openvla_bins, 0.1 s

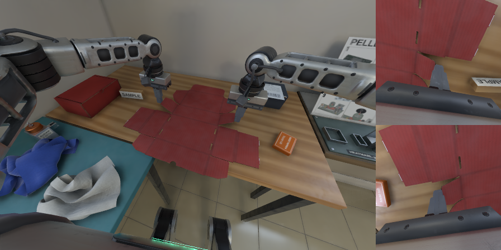R 192 -26 483, 0 67 74, -94 -26 24, 0. L -126 -114 560, -1 67 74, -94 -26 22, 0. Base. Head 9 48. Camera 391, 0 -67 -74

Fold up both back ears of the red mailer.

134 131 128 131 123 133 0 122 128 132 126 133 123 0 128 128 128 128 128
